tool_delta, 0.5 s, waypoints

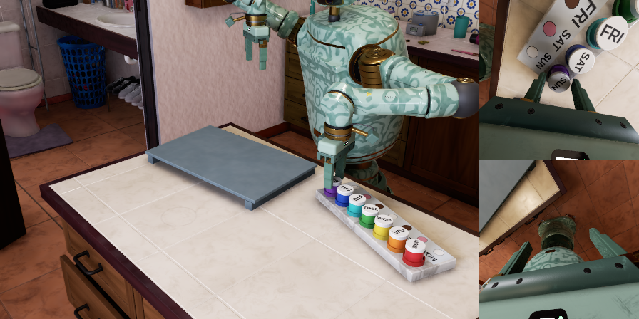R 49 477 1692, 0 100 0, -34 0 94, 110. L 233 635 1163, 0 100 0, -60 0 -80, 49. Base. Camera 701, 0 44 90, 100 1 0

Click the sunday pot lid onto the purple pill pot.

R500500500500500500500 L500500451501500500540 B500500500
